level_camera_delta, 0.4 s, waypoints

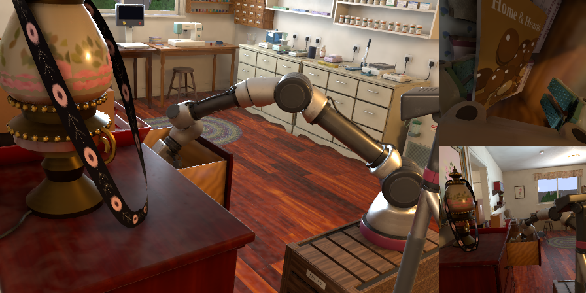R -225 645 1294, -61 73 -30, -61 -68 -41, 112. Camera 1579, 2 36 93, 100 -6 0

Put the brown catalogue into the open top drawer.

R518517511508500487500
